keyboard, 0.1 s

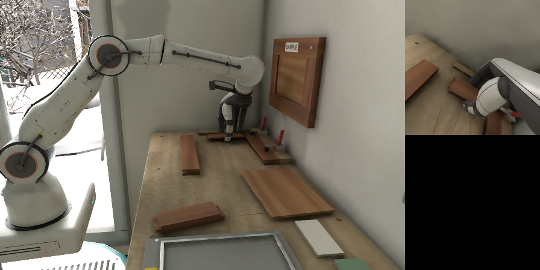R 91 335 1007, -7 100 0, -12 -1 99, 43, tips 22 34 177, 31 99 178, 6 99 177, -18 99 172, -39 96 155. Camera 356, 0 32 95, 100 0 0

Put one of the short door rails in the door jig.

> x15 thumb 2 0 0
